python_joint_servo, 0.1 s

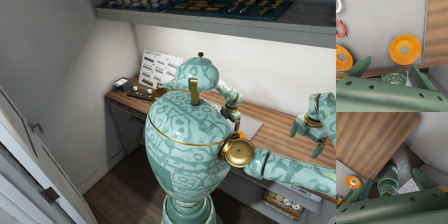R joints 127 74 -97 124 -118 129 -152, 370 -336 1087, -2 0 -100, -39 -92 1, 110. L joints 105 19 -102 116 120 -96 114, 376 39 938, 0 3 -100, -19 -98 -2, 110. Torso joints 298. Base. Camera -362 -483 1772, 42 66 -63, 79 -60 -10
right.servo_j([2.213, 1.298, -1.697, 2.162, -2.064, 2.254, -2.659])
right.gripper.move(0.110)
left.servo_j([1.830, 0.336, -1.779, 2.027, 2.097, -1.674, 1.997])
left.gripper.move(0.110)
torso.move(0.298)
base.move(0.000, 0.000, 0.000)

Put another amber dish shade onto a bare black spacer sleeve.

right.servo_j([2.213, 1.298, -1.696, 2.162, -2.063, 2.253, -2.659])
left.servo_j([1.773, 0.243, -1.794, 1.972, 2.029, -1.642, 2.004])
